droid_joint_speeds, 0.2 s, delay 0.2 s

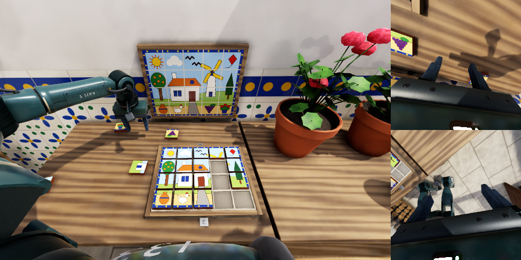R joints -9 117 32 128 -55 89 -132, 303 -286 1081, 0 0 -100, 0 -100 0, 110. L joints 76 66 -84 85 -100 78 -133, 497 439 856, 10 6 -99, -46 89 0, 61. Torso joints 360. Base. Head 22 41. Camera 107 31 1296, 70 28 -66, 37 -93 0

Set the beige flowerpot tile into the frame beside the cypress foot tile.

[0.00, 0.00, 0.00, 0.00, 0.00, 0.00, 0.00, 0.00, -0.07, -0.03, 0.06, -0.63, 0.12, -0.17, -0.55, 0.44, 0.000, 0.000, 0.000, 0.00, 0.00, 0.00]
